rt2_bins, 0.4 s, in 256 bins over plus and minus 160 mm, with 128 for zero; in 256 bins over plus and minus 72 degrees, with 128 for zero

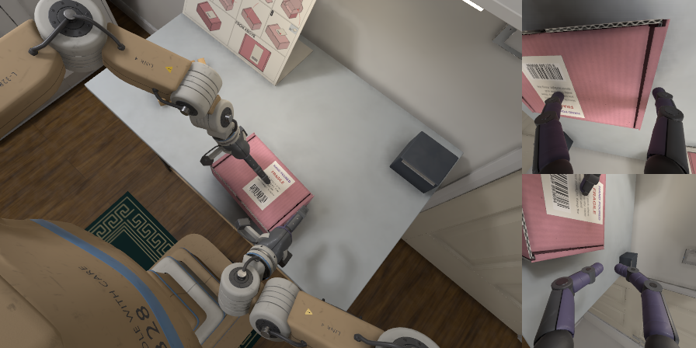R 413 -99 979, 85 5 -53, 53 -6 85, 16, tips 0 -17 146, 0 16 147. L 455 95 903, 18 -24 -95, 14 97 -22, 126, tips 0 75 146, 0 -77 145. Base. Camera 228 -121 1670, 27 20 -94, 68 -73 4

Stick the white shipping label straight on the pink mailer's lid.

0 128 128 128 128 128 128 222 128 128 128 128 128 128 108 130 139 128 128 128 0 128 128 128 128 129 128 128 128 128
